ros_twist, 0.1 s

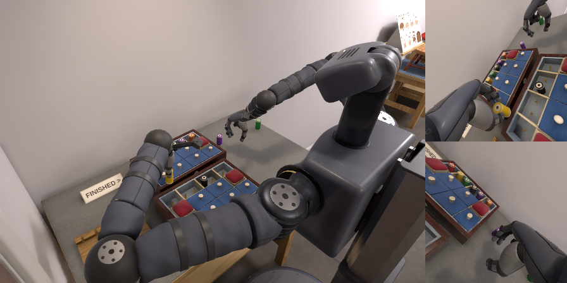R 503 -99 106, -1 0 -100, 98 19 -1, 38, tips 15 20 125, 24 73 126, 6 73 125, -10 40 66, -22 39 60. L 463 254 156, 1 0 -100, -86 50 -1, 18, tips 15 -30 124, 24 -63 126, 6 -62 124, -10 -43 56, -22 -42 51. Base. Camera -129 578 776, 60 -52 -60, -65 -76 0

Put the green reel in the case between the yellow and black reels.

right_twist: {linear: {x: 0.067, y: -0.220, z: -0.004}, angular: {x: 0.01, y: 0.00, z: -0.13}}
right_gripper: {position: 0.038}
right_thumb: {thumb_x: 0.000, thumb_y: 0.000, thumb_z: 0.000}
right_index: {index_x: 0.000, index_y: 0.000, index_z: 0.000}
right_middle: {middle_x: 0.000, middle_y: 0.000, middle_z: 0.000}
right_ring: {ring_x: 0.000, ring_y: 0.000, ring_z: 0.000}
right_little: {little_x: 0.000, little_y: 0.000, little_z: 0.000}
left_twist: {linear: {x: -0.101, y: -0.080, z: -0.028}, angular: {x: -0.07, y: -0.01, z: -0.30}}
left_gripper: {position: 0.003}
left_thumb: {thumb_x: 0.001, thumb_y: 0.018, thumb_z: 0.010}
left_index: {index_x: 0.000, index_y: 0.000, index_z: 0.000}
left_middle: {middle_x: 0.001, middle_y: -0.016, middle_z: 0.004}
left_ring: {ring_x: 0.000, ring_y: 0.000, ring_z: 0.000}
left_little: {little_x: 0.000, little_y: 0.000, little_z: 0.000}
cmd_vel: {linear: {x: 0.000, y: 0.000}, angular: {z: 0.00}}
